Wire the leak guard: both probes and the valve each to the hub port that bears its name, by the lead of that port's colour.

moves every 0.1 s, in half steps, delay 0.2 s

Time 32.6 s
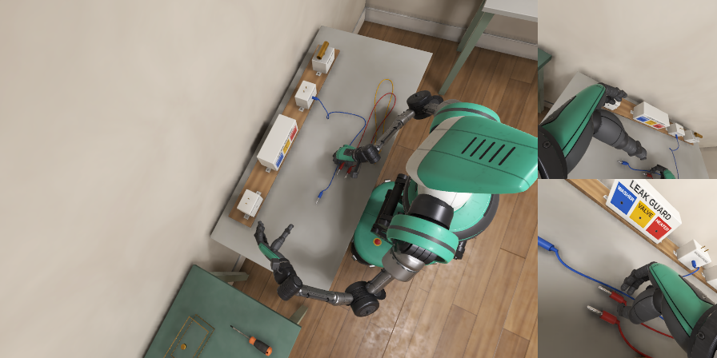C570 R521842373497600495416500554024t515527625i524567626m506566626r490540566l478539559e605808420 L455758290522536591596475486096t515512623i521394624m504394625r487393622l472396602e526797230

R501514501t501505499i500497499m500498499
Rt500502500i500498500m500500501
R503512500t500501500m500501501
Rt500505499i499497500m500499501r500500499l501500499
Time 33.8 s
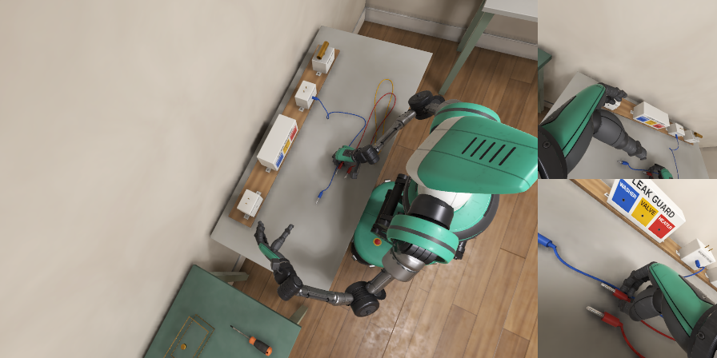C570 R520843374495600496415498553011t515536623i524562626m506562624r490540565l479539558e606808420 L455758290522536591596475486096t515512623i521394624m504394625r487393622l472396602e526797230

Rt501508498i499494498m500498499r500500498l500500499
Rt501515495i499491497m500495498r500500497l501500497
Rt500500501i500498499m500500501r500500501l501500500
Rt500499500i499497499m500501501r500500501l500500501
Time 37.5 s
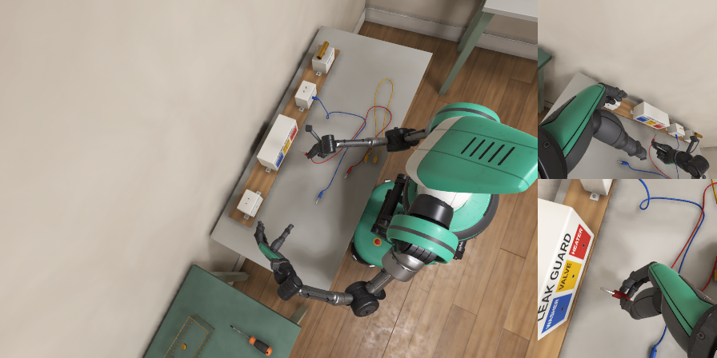C570 R485826381437574477545559566005t514540623i524561626m506560624r490543556l478542551e578814386 L455758290522536591596475486096t515512623i521394624m504394625r487393622l472396602e526797230

hold
hold
B501501504
B503506515
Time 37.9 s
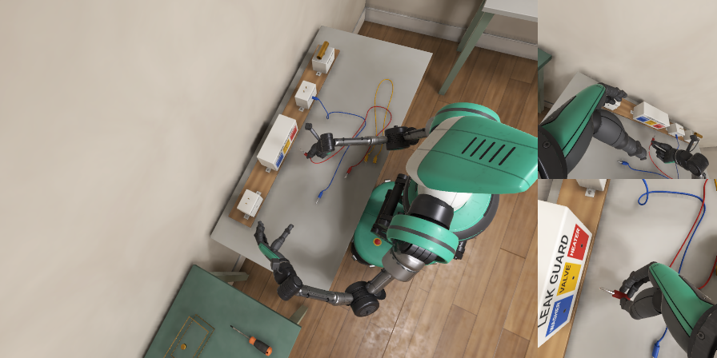C570 R484827382436573476547562563005t514540623i524561626m506560624r490543556l478542551e578813387 L455758290522536591596475486096t515512623i521394624m504394625r487393622l472396602e526797230

B507512531
B511518547
R495500494 B513522560
B514525568
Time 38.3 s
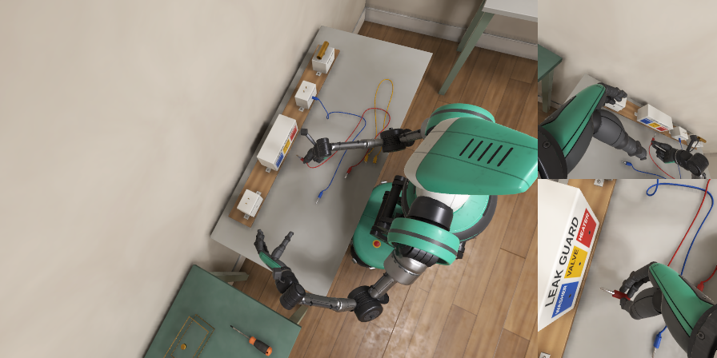C570 R478826373437573472543562566005t514540623i524561626m506560624r490543556l478542551e572813384 L455757280517536592597475492096t515512623i521394624m504394625r487393622l472396602e528797225

B515526570
B514526569
B513524563
B511520553
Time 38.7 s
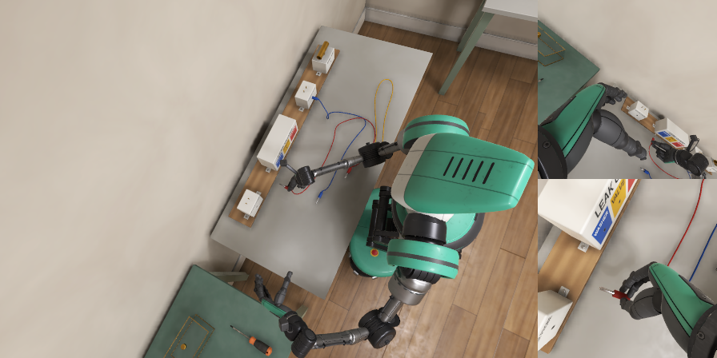C570 R457827335445573459527562574005t514540623i524561626m506560624r490543556l478542551e545813366 L455758240496536593596475513096t515512623i521394624m504394625r487393622l472396602e539797201

B509514539
B505508523
hold
hold
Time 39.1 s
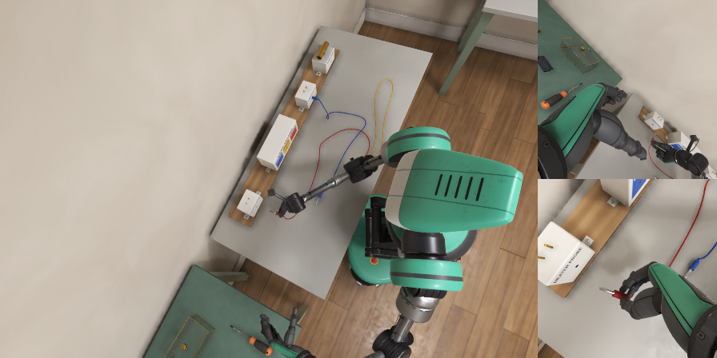C570 R449827313451573453518561577005t514540623i524561626m506560624r490543556l478542551e533813355 L459758217485535592593475525096t515512623i521394624m504394625r487393622l472396602e548797190

hold
hold
hold
hold
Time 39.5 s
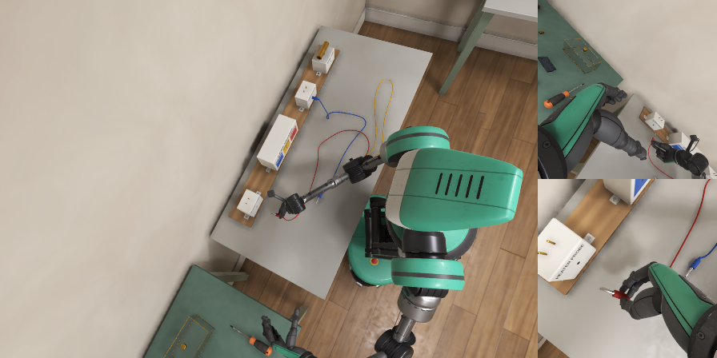C570 R450827313450573453518562577005t514540623i524561626m506560624r490543556l478542551e534813355 L459758218485536592594475525096t515512623i521394624m504394625r487393622l472396602e548797190

hold
hold
hold
hold
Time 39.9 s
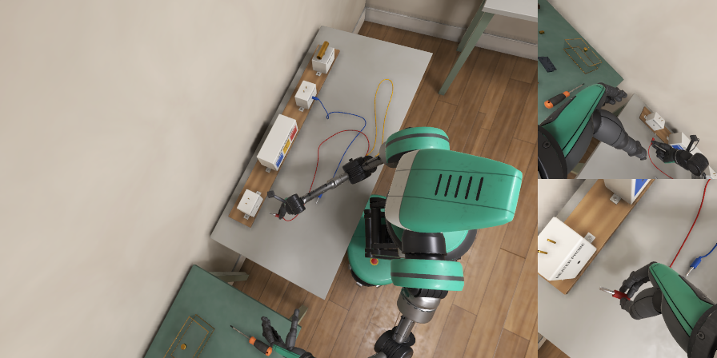C570 R450827313450573453518562577005t514540623i524561626m506560624r490543556l478542551e534813355 L459758218485536592594475525096t515512623i521394624m504394625r487393622l472396602e548797190

R496502501497502497500
R493504503493504494500
R484506508485506489500e486490503
R475510512479510485500e477482513
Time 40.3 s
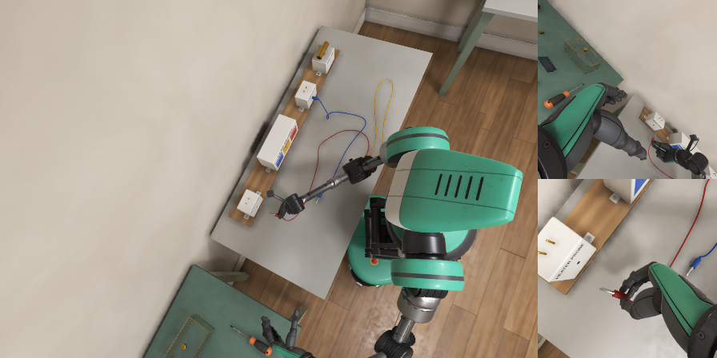C570 R449827313451573452521563575005t514540623i524561626m506560624r490543556l478542551e533813354 L459758218485536592594475525096t515512623i521394624m504394625r487393622l472396602e548797190

R464516518474514478500e467472519
R457518521471514475500e461464522
R452516525472514477500e461460522
R454514526476512483500e462460519
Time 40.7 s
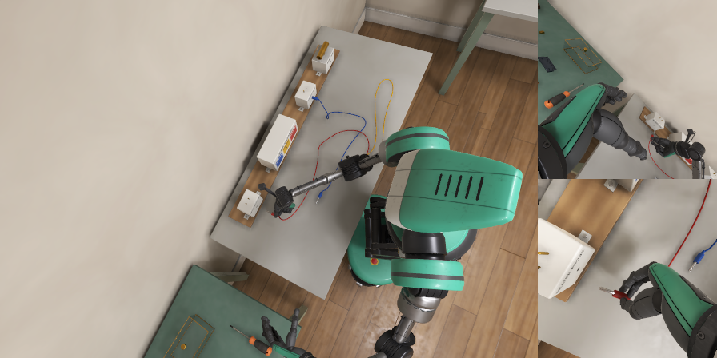C570 R443830316456571445534570563005t514540623i524561626m506560624r490543556l478542551e529810356 L459758218485536592593475525096t515512623i521394624m504394625r487393622l472396602e548797190

R465510520486506491500e473466515
R475504514494502496500e483476511
R488500507
hold
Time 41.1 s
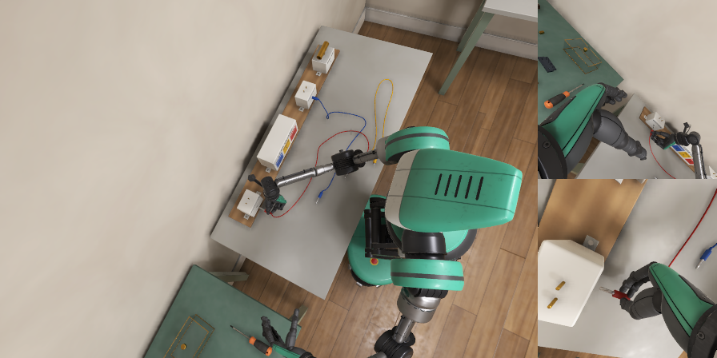C570 R434832320460567437545574550005t514540623i524561626m506560624r490543556l478542551e521800360 L459758218485536592594475525096t515512623i521394624m504394625r487393622l472396602e548797190

hold
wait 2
R498500501
R496500501
R494498502
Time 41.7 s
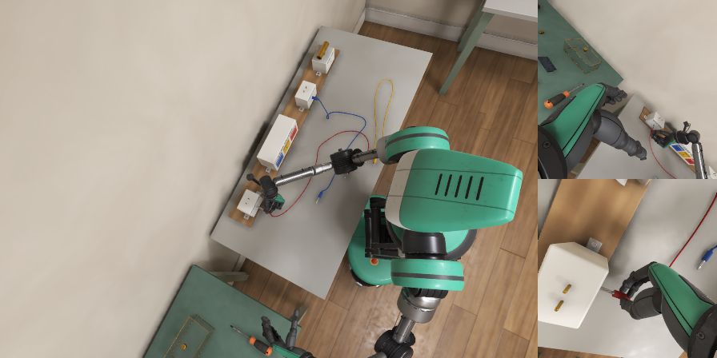C570 R434832320460567437546574550005t514540623i524561626m506560624r490543556l478542551e520800361 L459758218485536592594475525096t515512623i521394624m504394625r487393622l472396602e548797190

R493498505
R493500505
R495500504
R493500505
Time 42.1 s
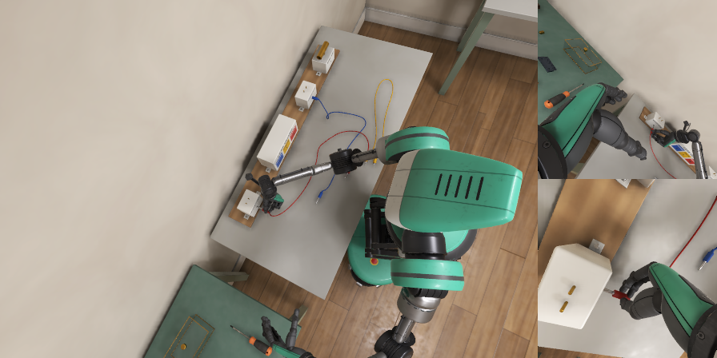C570 R432832321460567437545574550005t514540623i524561626m506560624r490543556l478542551e520799360 L459758218485536592594475525096t515512623i521394624m504394625r487393622l472396602e548797190

R491498505
R490498506
R490498506
R490500506
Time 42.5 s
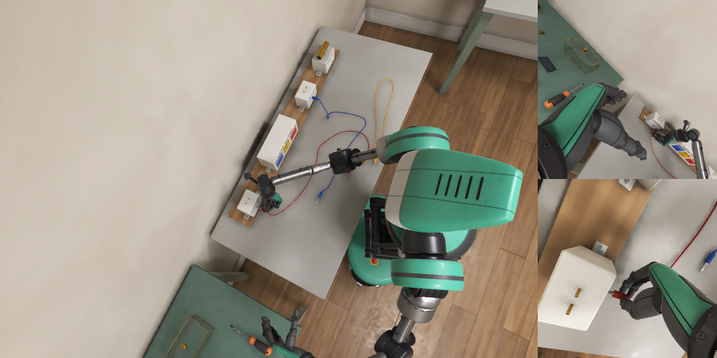C570 R430832322460567437545574550005t514540623i524560626m506560624r490543556l478542551e518797360 L459758218485536592594475525096t515512623i521394624m504394625r487393622l472396602e548797190

R490500506
hold
R500500500
hold
